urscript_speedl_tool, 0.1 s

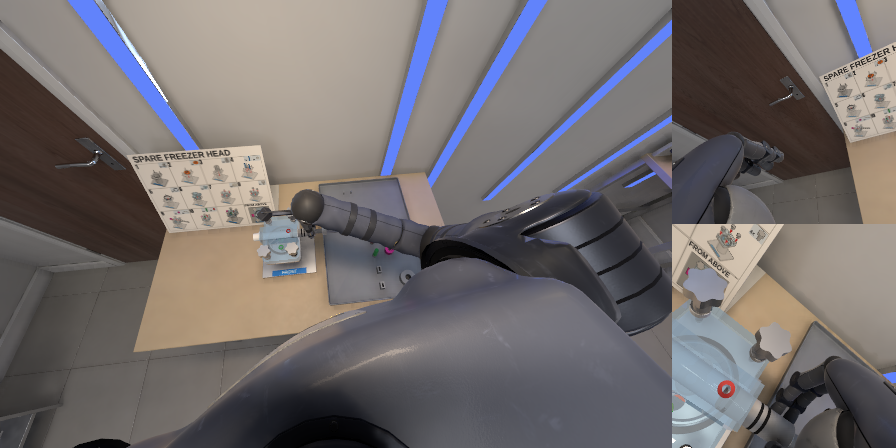R -77 621 302, 5 96 -26, -11 26 96, 20, tips 15 29 124, 24 64 125, 6 64 126, -10 43 56, -22 42 51. L -568 257 39, 0 100 0, 48 0 -88, 96, tips 15 12 123, 21 -106 124, 4 -106 125, -13 -107 122, -28 -104 102. Base. Head -29 62. Camera 793, 0 89 46, 100 0 0

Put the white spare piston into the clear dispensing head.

speedl(in_tool([0.027, 0.005, 0.005, 0.00, 0.00, 0.00]), a=5) # right
rq_move(242) # right
set_thumb([0.000, 0.000, 0.000]) # right
set_index([0.000, 0.000, 0.000]) # right
set_middle([0.000, 0.000, 0.000]) # right
set_ring([0.000, 0.000, 0.000]) # right
set_little([0.000, 0.000, 0.000]) # right
speedl(in_tool([0.000, 0.000, 0.000, 0.00, 0.00, 0.00]), a=5) # left
rq_move(0) # left
set_thumb([0.000, 0.000, 0.000]) # left
set_index([0.000, 0.000, 0.000]) # left
set_middle([0.000, 0.000, 0.000]) # left
set_ring([0.000, 0.000, 0.000]) # left
set_little([0.000, 0.000, 0.000]) # left
set_base([0.000, 0.000, 0.00])
set_head([0.00, 0.00])
